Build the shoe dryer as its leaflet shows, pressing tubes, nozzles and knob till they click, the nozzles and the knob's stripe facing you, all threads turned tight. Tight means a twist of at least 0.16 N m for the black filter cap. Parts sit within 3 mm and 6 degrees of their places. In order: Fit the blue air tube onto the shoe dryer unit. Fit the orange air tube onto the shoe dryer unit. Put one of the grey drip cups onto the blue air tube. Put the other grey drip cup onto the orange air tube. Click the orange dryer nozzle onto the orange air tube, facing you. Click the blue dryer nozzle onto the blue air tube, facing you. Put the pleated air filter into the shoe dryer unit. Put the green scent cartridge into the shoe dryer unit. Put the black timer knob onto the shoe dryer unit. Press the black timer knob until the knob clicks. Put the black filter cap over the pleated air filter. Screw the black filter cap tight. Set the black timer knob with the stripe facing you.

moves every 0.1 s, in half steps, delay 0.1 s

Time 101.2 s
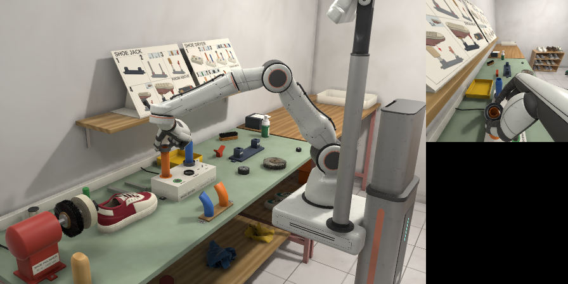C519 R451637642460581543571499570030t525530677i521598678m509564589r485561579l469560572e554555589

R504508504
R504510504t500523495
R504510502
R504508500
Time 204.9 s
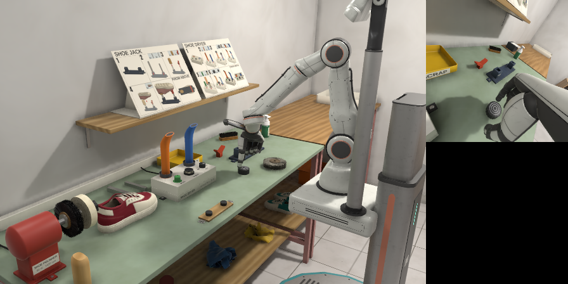C519 R536671687483598503525502597044t522521677i521612678m509562605r486557594l470556584e613539621

hold
hold
hold
hold
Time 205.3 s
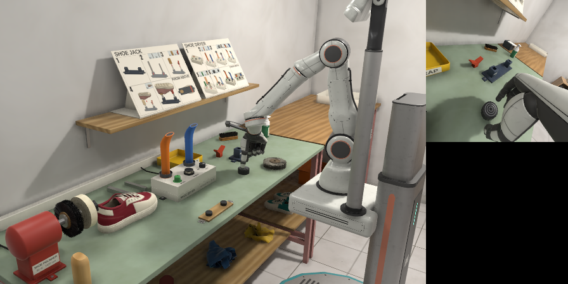C519 R539672688484599504527500596044t522521677i521612678m509562605r486557594l470556584e613539622

hold
R501512508504500500500
R503524516506498500500
R503536516506498500500
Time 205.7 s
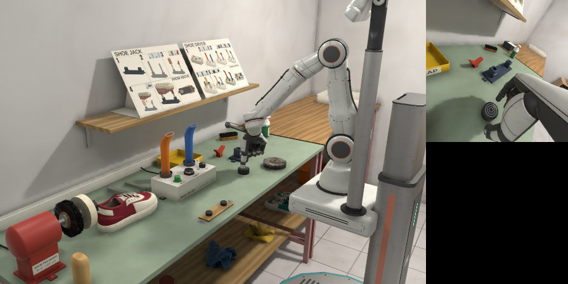C519 R539674689485599506527498596045t522521677i521612678m509562605r486557594l470556584e611539622

R501540514506500500500
R501536508
R500526504
R502512502502500502500
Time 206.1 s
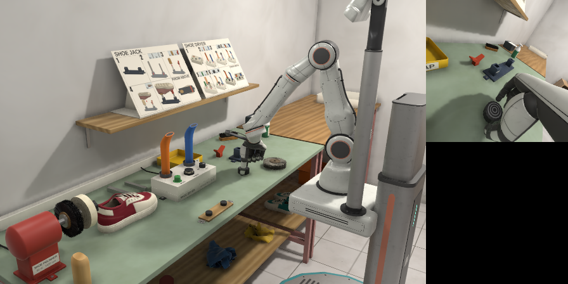C519 R539682692485598508526496596045t522521677i521612678m509562605r486557594l470556584e604541626

R502504500
Rt500508500i500494500
Rt500514500i500488500
Rt500514500i500487500
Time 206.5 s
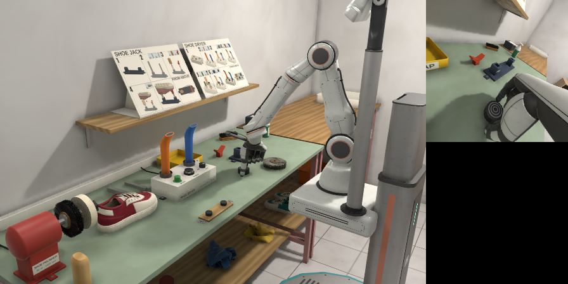C519 R538683692484598508526496596042t521522677i521609678m509562605r486557594l470556584e603541626

Rt500513500i500487500
Rt500501499i500497499
R502504502t500508498i501493498m500500499r500500499l500500499
Rt501515497i502487497m500500496r500500496l500500496
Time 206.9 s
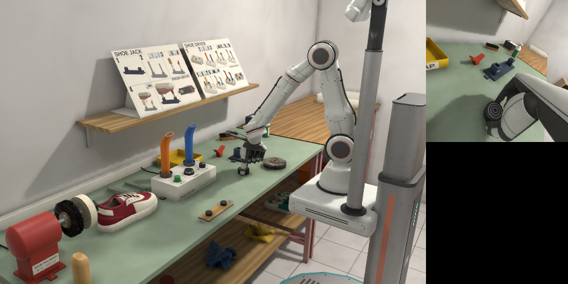C519 R538683692484598508526496596032t522528677i521600679m509562605r486557594l470556584e603541626

Rt501521496i502483496m500500495l501501496
Rm500500495r500500496l501501496
Rm500500495r500500496l501501496
Rm500500496r500500496
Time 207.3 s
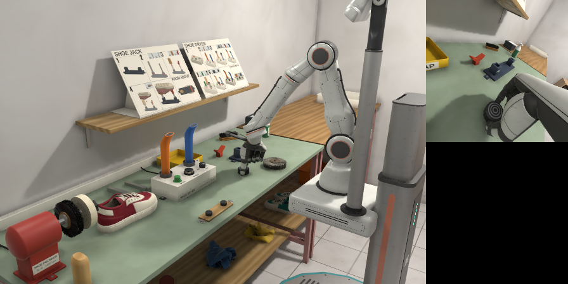C519 R538683692484598508526496596030t521528676i522599678m509562599r486557589l470557580e603542626

Rm500500496r500501496l500501497
Ri502483496m500500496r500501496l500501497
R502492500
R502476500m500500496r499501496l500501497
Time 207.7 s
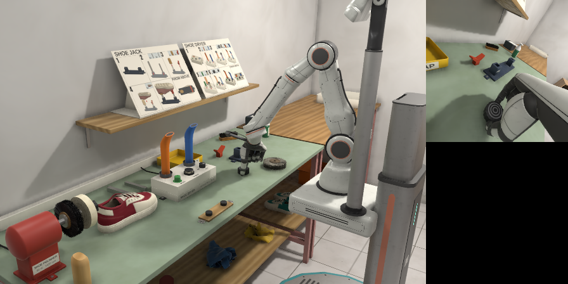C519 R538683692484598508526496596030t522529676i521599678m509562594r486558584l470558575e603542626

R491456491502496500500
R472442476500492500500m500501497r499502498l500501498
R453438459500486500500
R437444448500480500500m500502499r500502499
